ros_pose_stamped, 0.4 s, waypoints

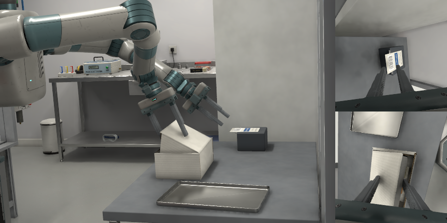R 563 128 975, 38 -7 -92, -90 18 -39, 70. L 745 442 971, 75 -15 -64, 63 -10 77, 32. Base. Camera 687 -1630 1366, -8 98 -17, 100 7 -6
right_pose: {position: {x: 0.5634, y: 0.1283, z: 0.9747}, orientation: {x: -0.623, y: 0.757, z: -0.151, w: 0.129}}
right_gripper: {position: 0.0703}
left_pose: {position: {x: 0.7452, y: 0.4425, z: 0.9714}, orientation: {x: 0.692, y: 0.584, z: 0.263, w: 0.333}}
left_gripper: {position: 0.0317}
base: {forward: 0.0000, left: 0.0000, turn_left: 0.000}

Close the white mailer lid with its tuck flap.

right_pose: {position: {x: 0.5626, y: 0.1284, z: 0.9738}, orientation: {x: -0.623, y: 0.758, z: -0.148, w: 0.125}}
right_gripper: {position: 0.0694}
left_pose: {position: {x: 0.7566, y: 0.4419, z: 0.9519}, orientation: {x: 0.700, y: 0.575, z: 0.270, w: 0.325}}
left_gripper: {position: 0.0347}
base: {forward: 0.0000, left: 0.0001, turn_left: 0.000}
